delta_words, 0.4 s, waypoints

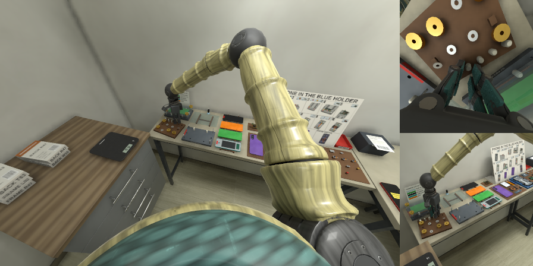R -166 627 734, 0 100 0, -24 0 97, 20. Base. Head -19 46. Camera 665, 0 72 69, 100 0 0

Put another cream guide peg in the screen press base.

R down 1 away 1 ccw 1 close 20 B500500500 E501500
